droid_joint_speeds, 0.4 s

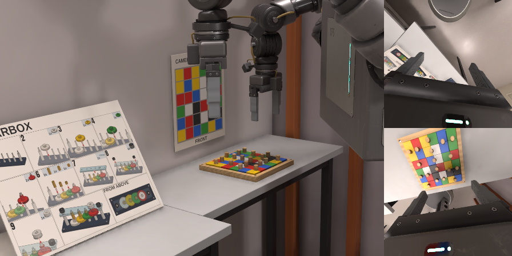R joints 50 114 -63 128 -72 5 -31, 204 -589 168, 1 0 -100, -64 -76 0, 107. L joints 131 11 -101 122 -65 32 -156, 382 64 330, 0 0 -100, 0 100 0, 110. Torso joints 761. Base. Camera 415 1119 539, 1 -97 -23, -100 0 -3

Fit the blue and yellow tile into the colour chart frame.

[-0.19, 0.02, 0.21, -0.01, 0.01, 0.08, 0.04, 0.00, 0.00, 0.00, 0.00, 0.01, 0.00, 0.00, 0.00, 0.00, -0.001, 0.000, 0.000, 0.000]
